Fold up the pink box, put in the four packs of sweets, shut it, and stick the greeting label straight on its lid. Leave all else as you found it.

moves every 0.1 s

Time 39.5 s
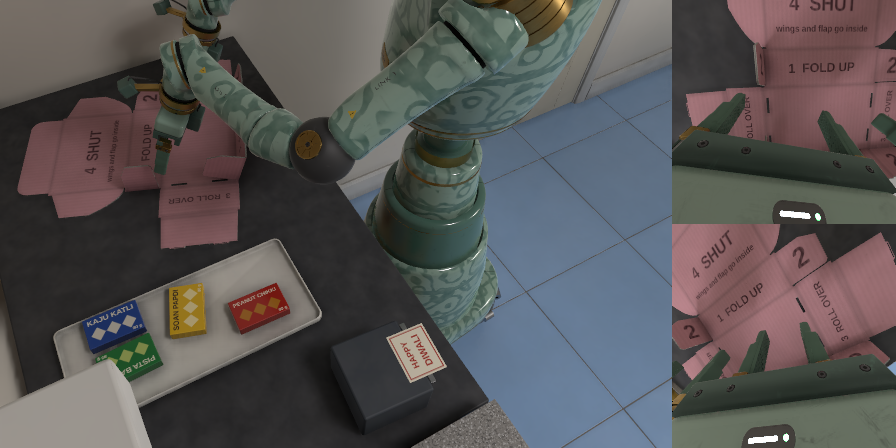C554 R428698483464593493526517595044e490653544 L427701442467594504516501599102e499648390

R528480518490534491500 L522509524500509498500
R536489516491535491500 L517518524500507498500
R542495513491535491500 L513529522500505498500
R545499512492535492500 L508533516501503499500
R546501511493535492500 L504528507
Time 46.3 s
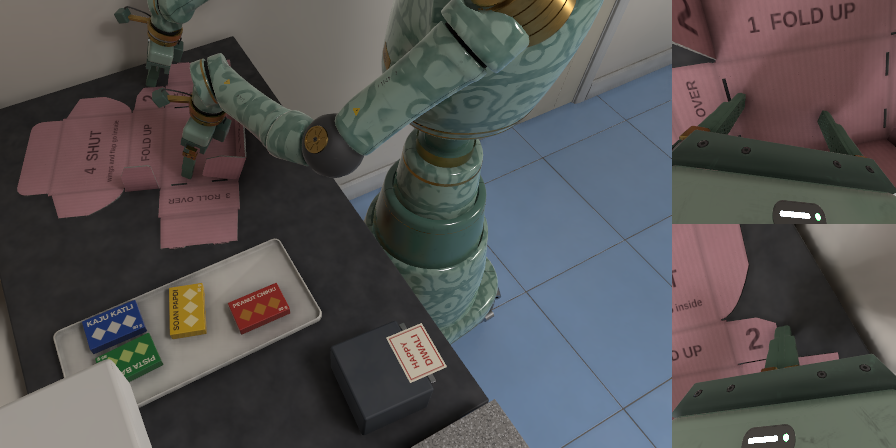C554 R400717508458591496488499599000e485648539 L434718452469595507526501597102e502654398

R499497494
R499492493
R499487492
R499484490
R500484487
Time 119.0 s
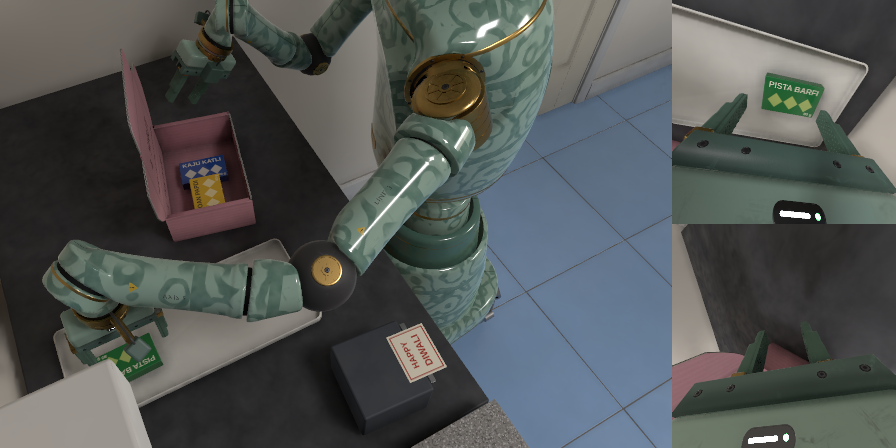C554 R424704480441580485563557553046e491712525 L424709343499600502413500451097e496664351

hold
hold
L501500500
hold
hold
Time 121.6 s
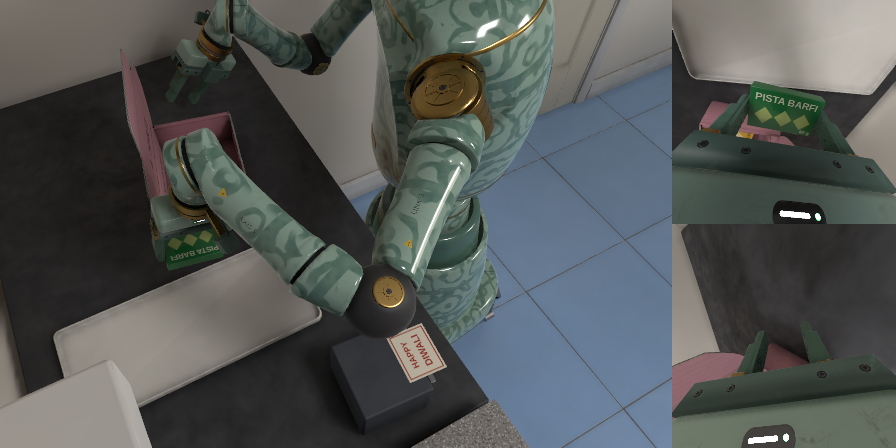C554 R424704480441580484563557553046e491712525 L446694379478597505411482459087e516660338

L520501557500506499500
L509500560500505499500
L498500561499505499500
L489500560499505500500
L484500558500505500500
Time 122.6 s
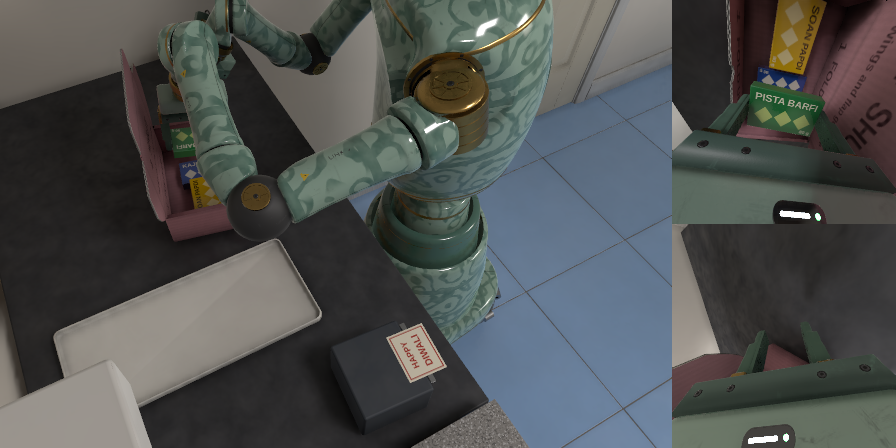C554 R423704481441580484563557553046e491712525 L439697440487599503404488474087e477661374

hold
hold
L500500501
hold
hold
hold
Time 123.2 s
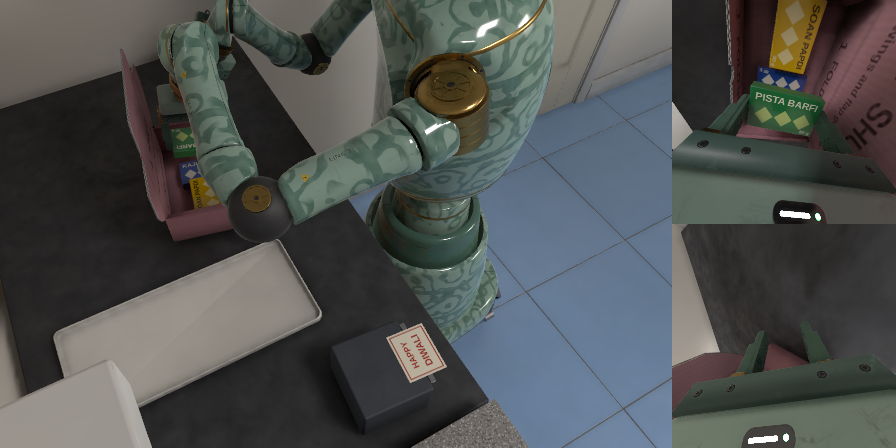C554 R424704480441580484563557553046e491712525 L439697440486599504404488474087e477661374

L500512500498500494500
L500525500497500488500
L499529500497499490500
L500527500498500495500
L501520500
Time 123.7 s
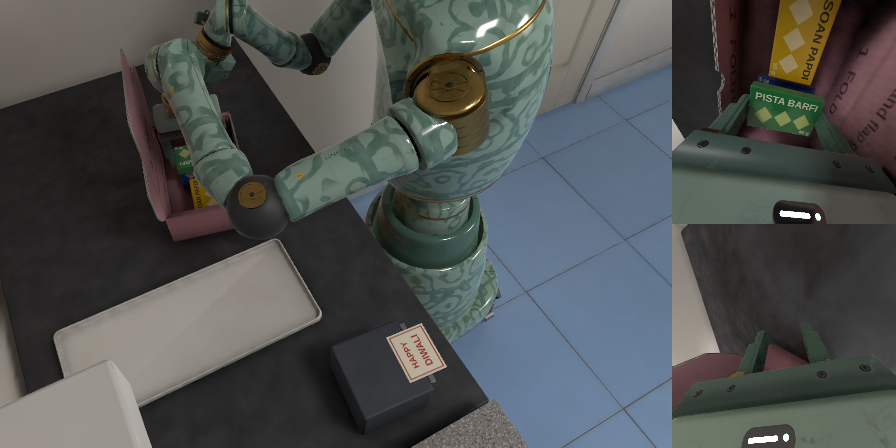C554 R424704480441580485563557553046e491712525 L438707440500600500404499474087e476666379

L501513500500500500500
L501506500
L500503500500500500513
hold
hold
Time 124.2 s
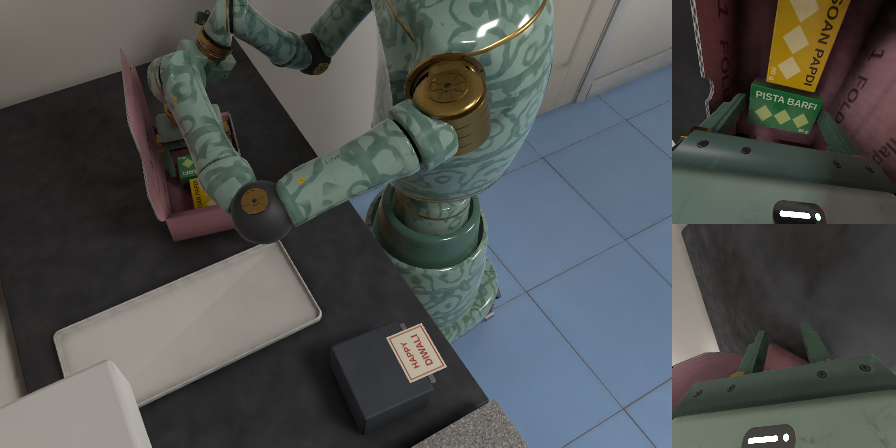C554 R424704480441579484563557553046e491712525 L439713440501600499403500474100e477668379

hold
L501497500501500501500
L502483500502500506500e502497493
L504467500503500512500e503490487
L509458499504500515500e505483481
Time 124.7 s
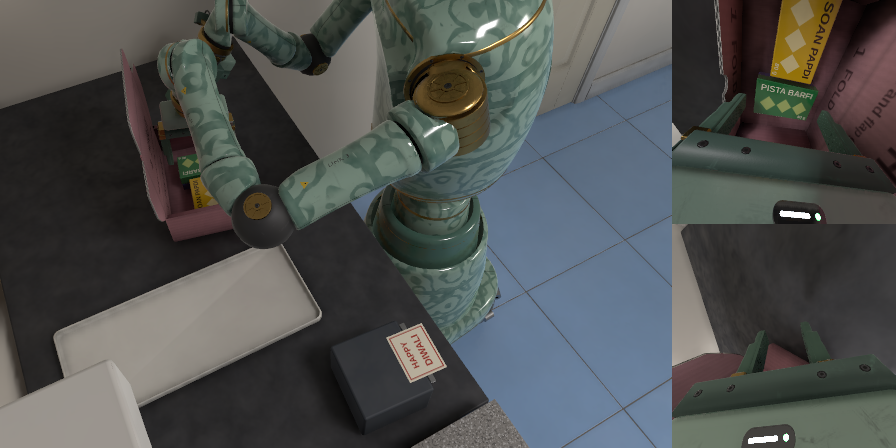C554 R424704480441580484563557553046e491713525 L439706440491600502404492474100e478666375

L513458498504500515500e507482481
L510474499503500509500
hold
L500500500
hold
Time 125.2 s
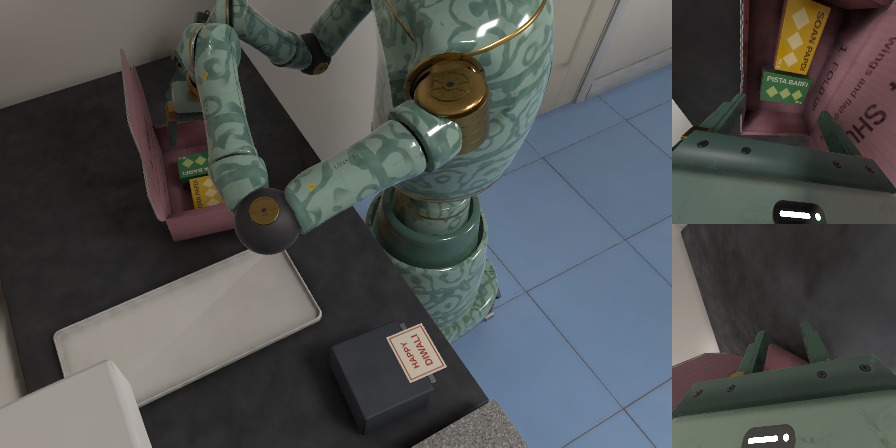C554 R424704480441580484563557553046e491712525 L443694439477597507406480473100e480662370

hold
hold
hold
L500499500
R501496500 L501496501e500490499
R501490500500500501500e500490502 L501490501e502477498
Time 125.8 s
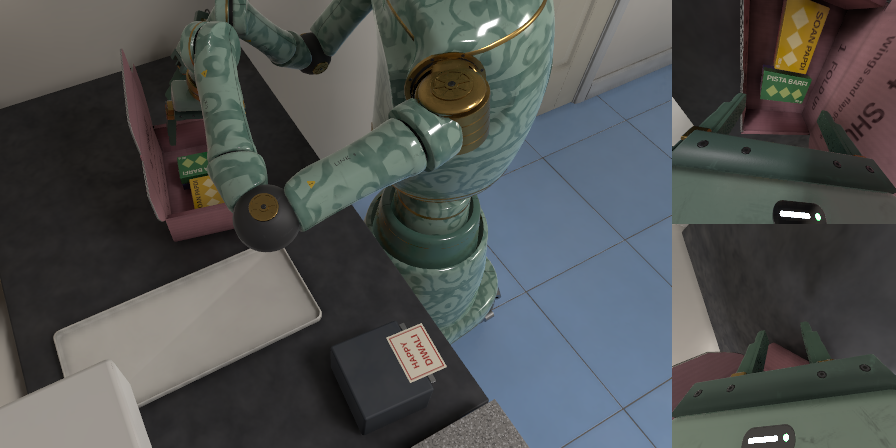C554 R424704480441580485563557553046e491712525 L443694439477597507406480473100e480660370

R501484500e500483505 L501484500500500501500e504470498
R502479501e500477505 L501479500e506467498
R501476501e499474504 L501476500e506465500
R500474500e498473503 L501474500e506465500
R501477500e499475504 L501477500e506470501
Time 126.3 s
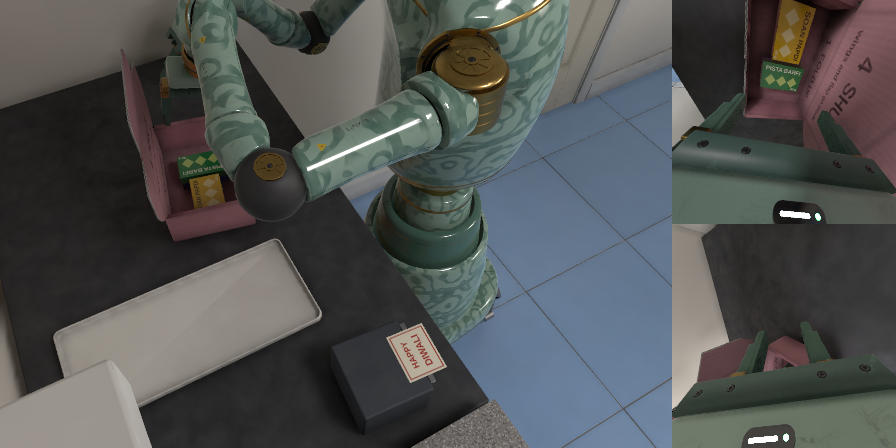C554 R424690480441579484563557553046e490700527 L443681439476597506406479473100e482641369

R501479500e501476505 L501479500e505474501
R500480500e501476505 L500480500e505476502
R500481500e501476506 L500481500e505477502
R501481500e501476506 L501481500e505477502
R501479500e501476505 L501479501e505475502
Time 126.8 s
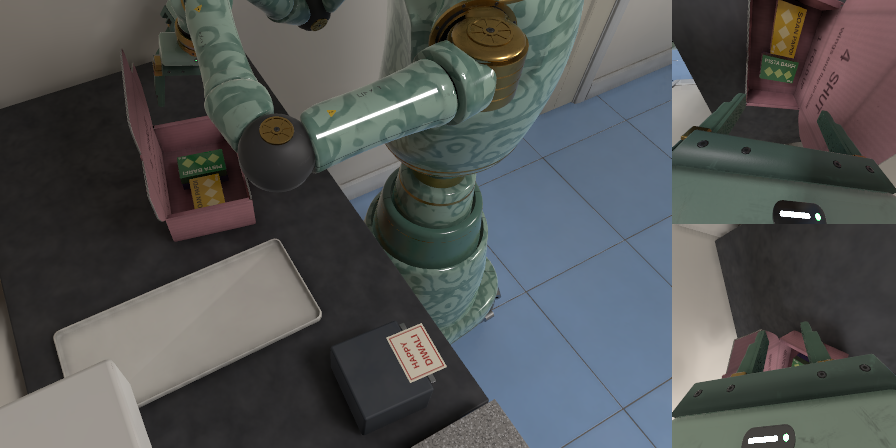C554 R424681480441579485563557553046e490686530 L443671439477597506406479473100e485627370

R501480500e501476505 L500480500e504476502
R500481501e501476505 L500481500e504477502
R500481500e501476505 L501481500e504477502
R501480500e500475505 L501480500e504477502
R501480500e500475505 L500480500e504477502
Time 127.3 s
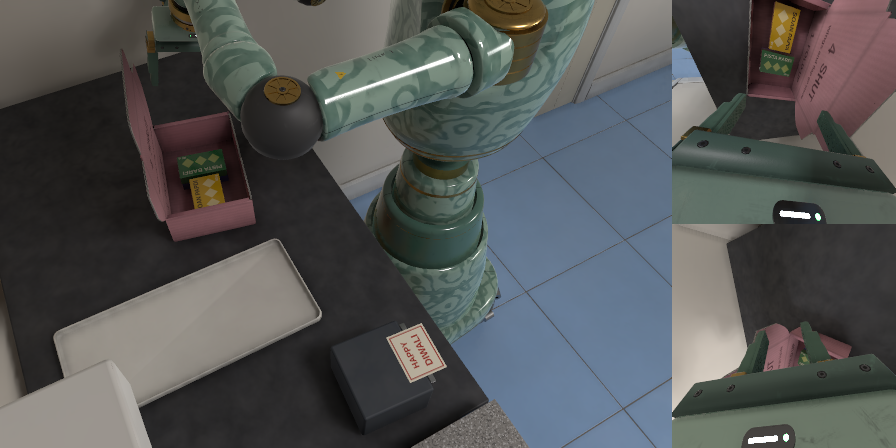C554 R424668480441579484563557553046e491672533 L443659439477597506406479473100e488614371

R500480500e500475505 L500480500e503477502
R500480501e500475505 L500480501e503477502
R500480500e499474506 L500480501e503476502
R500482500e499474507 L500482500e503477502
R501486500e501476508 L501486499e503481501
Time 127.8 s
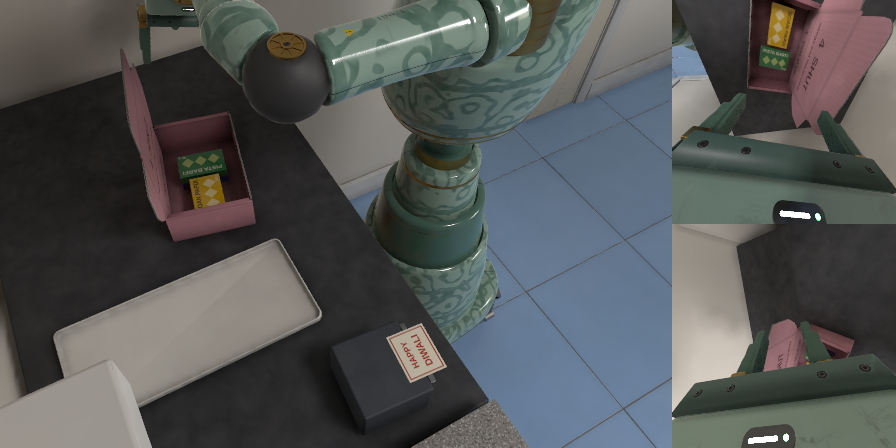C554 R424658480441579484563557553046e491658536 L443648439476597506406479473100e490601372

R501492500500500499500e500483508 L501492500e502487501
Re498492505
hold
hold
R500498500
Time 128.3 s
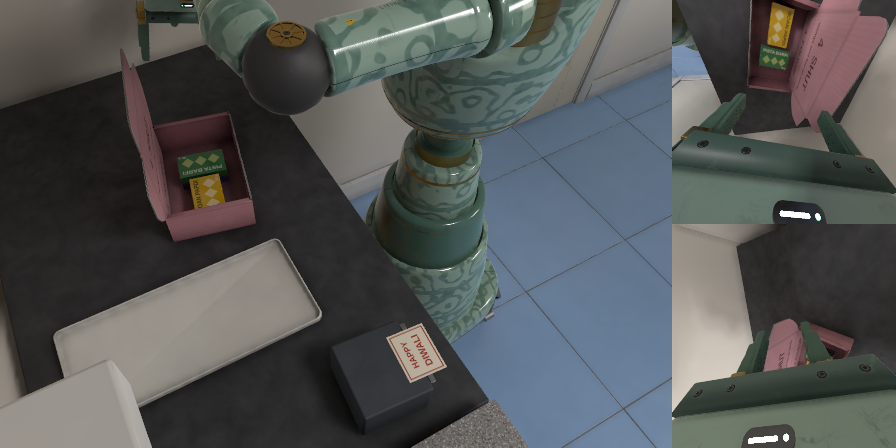C554 R424657480441580484563557553046e490654538 L443647439477597506406479473100e490598372

hold
B500500502
B498500512
B495499527
B493498543
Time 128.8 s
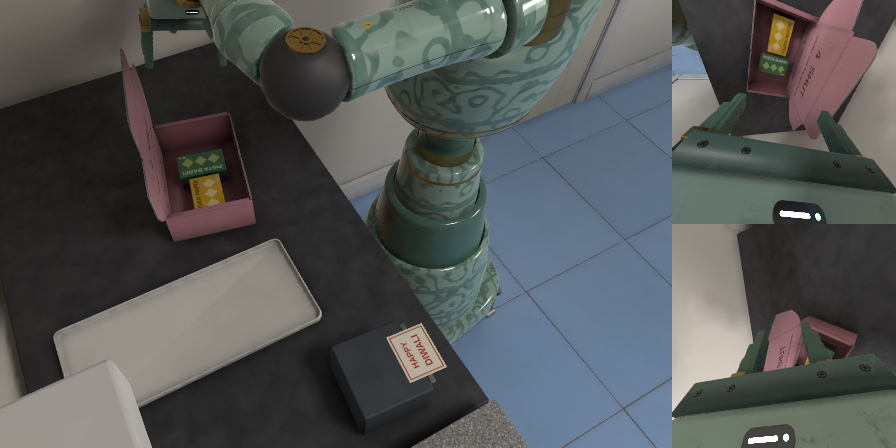C554 R424657473443580481560557556046e489654535 L446647433476597505408479468100e495598369

L502499499500500500500 B491497555
B490497563
B490497565
B490497562
B491498555
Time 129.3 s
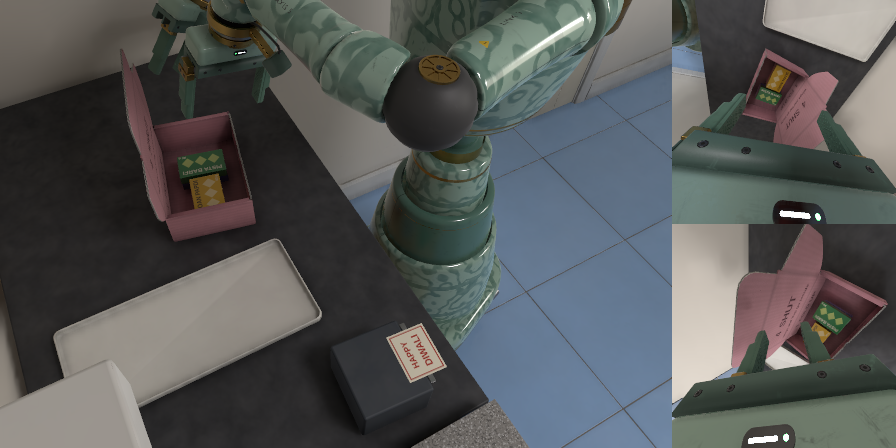C554 R433657443448580468545557569046e481654519 L464647409476597499418479447100e526598359

B493499543
L500499501 B496499528
B498499512
hold
hold
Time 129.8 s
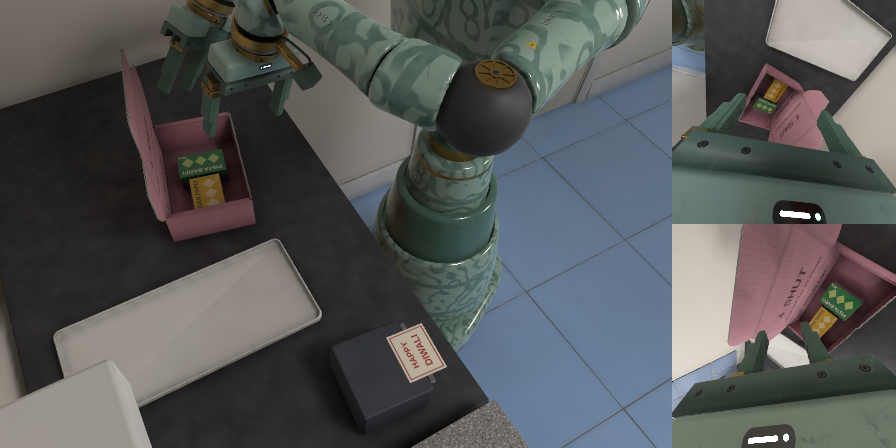C554 R437657434451580465540557572046e479654512 L470647403476597498422479441100e538598357

hold
hold
hold
hold
R498504517492511493500 L501520491507495505460
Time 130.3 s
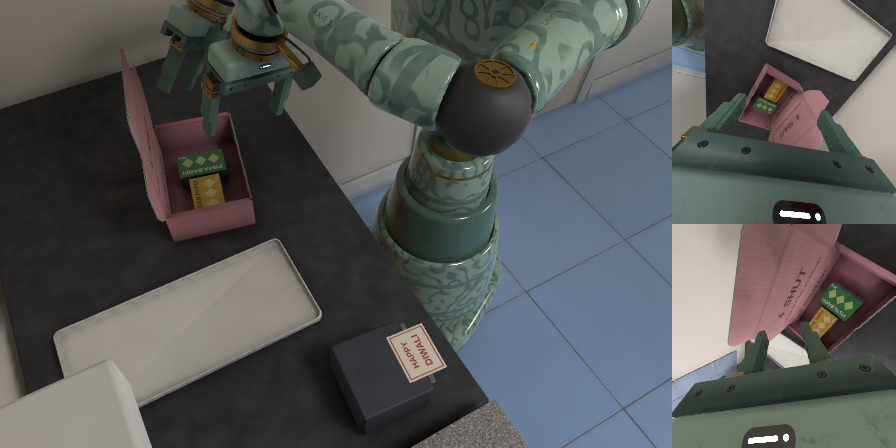C554 R437657434451580464540557572046e479654512 L470647403476597497422479441100e538598357

R496507534484521486500 L498539481514489509460
R496509538481524483500 L484539478516487511460
R495509539481525483500 L467529479517488511485
R493509540482525482500e517515525 L456524480517489510500
R491510538483525482500e517513522 L452520481517489509500
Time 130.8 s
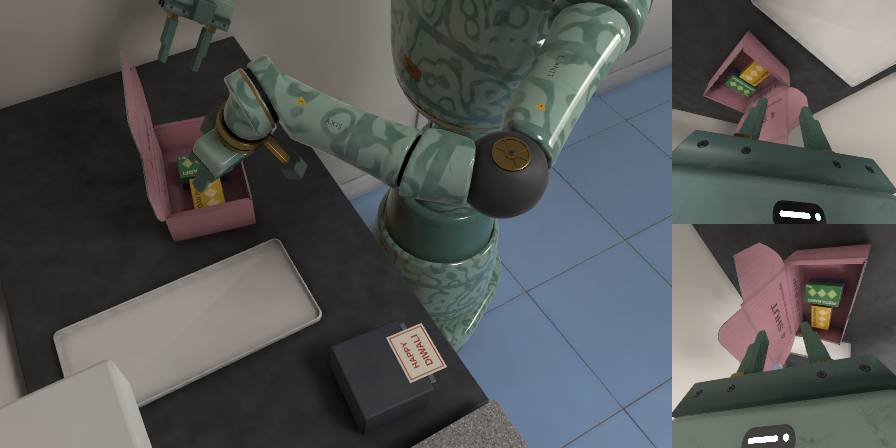C554 R435662455458580457580555524046e487663527 L457665392458589518440488421045e547618352

R487511533484525481500e513509517 L452518481517489509500
R482511528484524481500e509505511 L455517482516490508500
R475511522485524481500e504502503 L472511489510493505500
R469512518485524480500e498499496
R467512515485524479500
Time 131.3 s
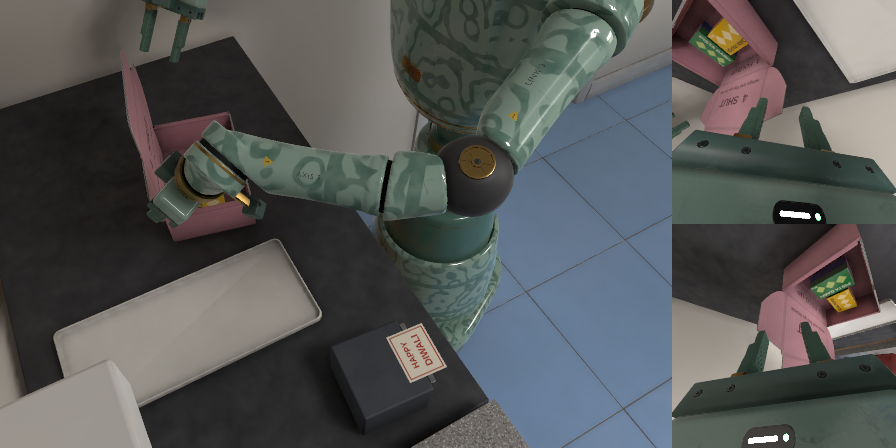C554 R423668469466579449593521470046e491665531 L440673386446579530452501412045e541626359

R468511513487522481500
R480507508493514489500 L500500500
R494502503498505497500
hold
hold
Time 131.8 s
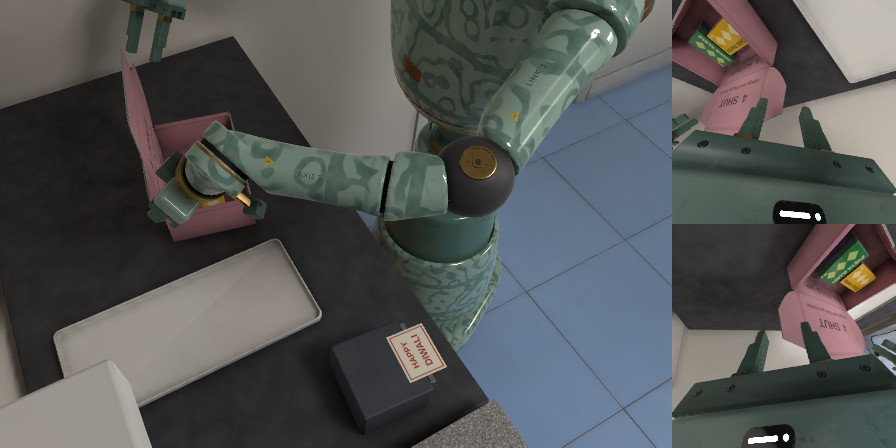C554 R414671473469578446586499449046e488664530 L440673386446579530452501412045e542626359

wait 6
R500499500
hold
hold
hold
R497507496 L495508505
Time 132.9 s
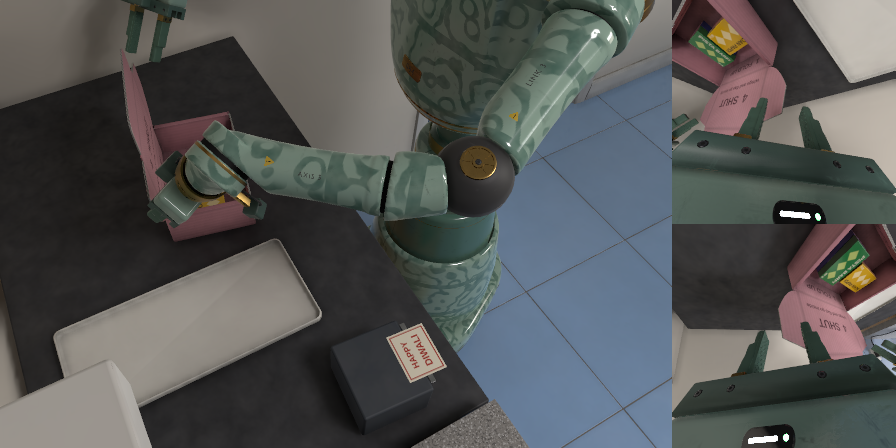C554 R414671473469578446586499449046e488663530 L440673386446579530452501412045e542626359

R494516490 L489517510
R493519488 L486521511
R495517488 L488519511
R503509486 L495511516
R512501485500500500484 L502502520500500500485
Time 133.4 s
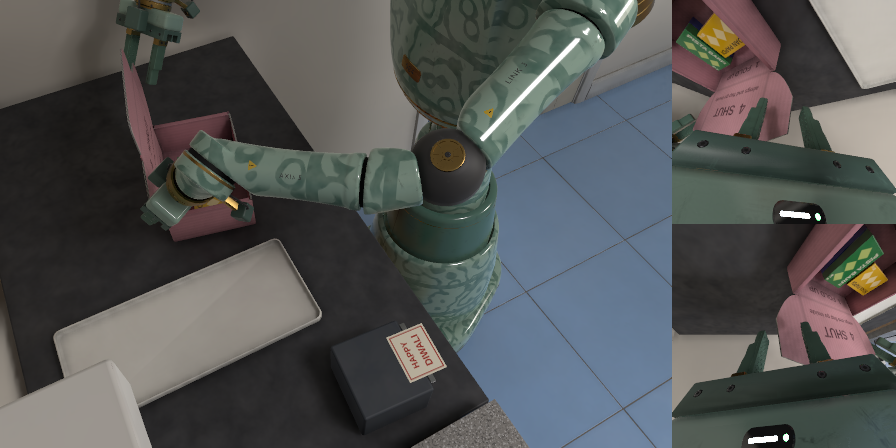C554 R411680466469578446586499449046e489664525 L434682392446579530452501412045e536630367

R520499492e512508496 L512498517
R523499500500502500462 L520499512500498500466
R520499500500512500500 L518499510500489500500
R512500502501523500500 L512501505500477500500
R509501499500530501500 L509502505500470501500
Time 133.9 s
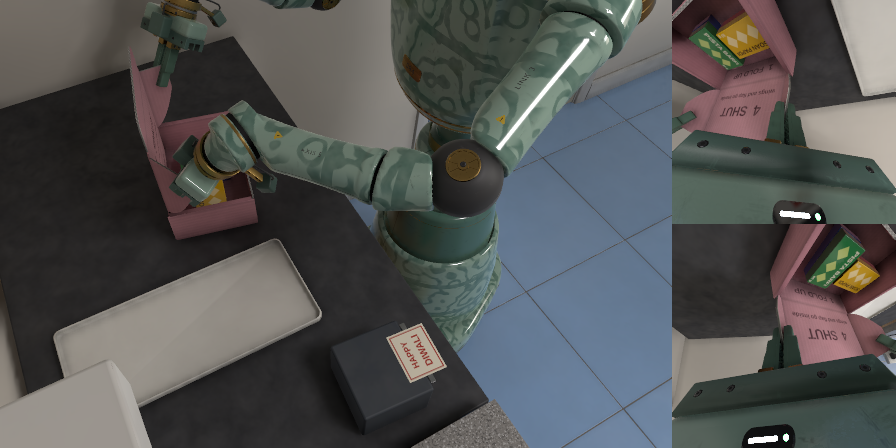C554 R421679463460578452577500436003e498670523 L441681401441578521467500406002e541631363

R509502497499533503500 L507503506500468502500
R509502495498533503500 L505504507501467503500
R508502494498532503500 L503504508501467503500
R506502493498527502500 L501504507501472503500
R505503495497521502500 L500504504501478504500
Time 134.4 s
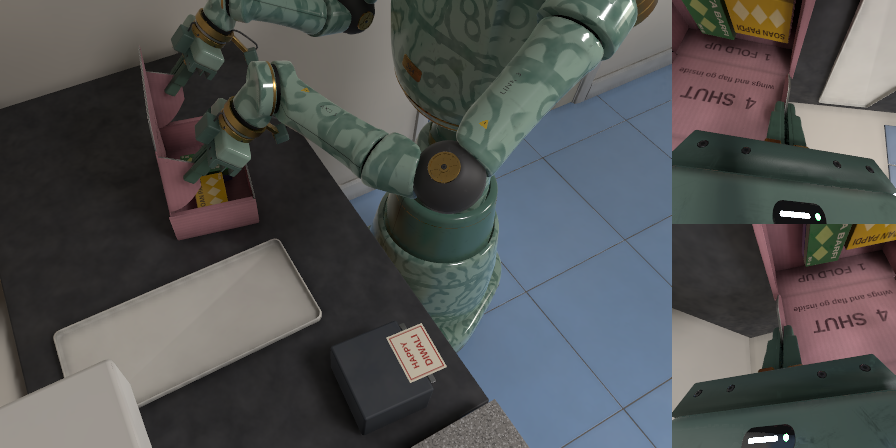C554 R426680459434573481528501404002e513674509 L443682407434573483523499403002e538640372

R508506499496511508500 L505508502500488510500e504514508
R511510504496503514500 L510511500497496515500
R512513506495500516500 L512513500496499517500
R511514506495500516500 L511514499496499517500
R509516505495501516500 L510515499496498516500
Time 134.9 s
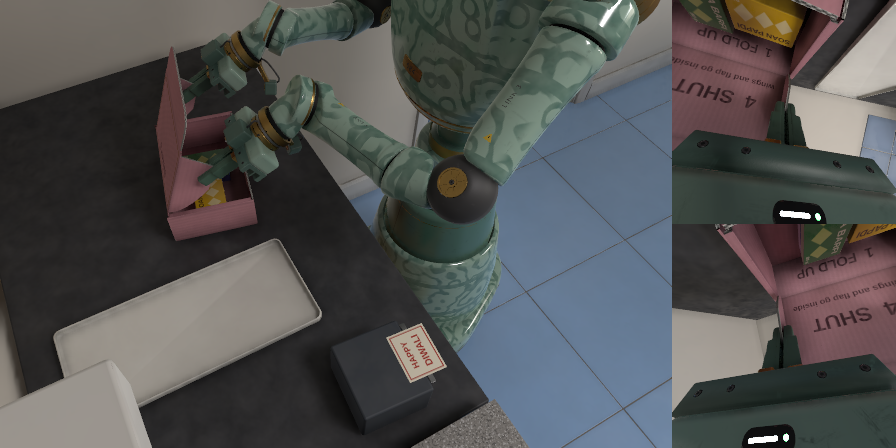C554 R432684459415549481521498402003e523678523 L448687409417550474531502405002e545650373

R508517505495501516500 L510516499496498517500e516517505
R507518505495501516500 L509516498496498517500
R506517505496501514500e512500512 L508515498497498515500
R504513504497501508500e506500506 L505510498499499509500
L502504497
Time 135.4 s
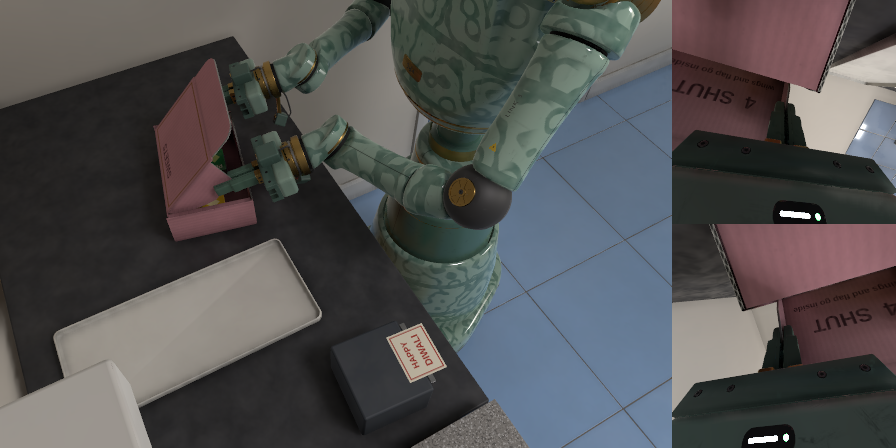C554 R436690460405519477522496403003e530679532 L452693410406520471530504405002e552658378

hold
hold
hold
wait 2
L502501497502499499520
L506500497
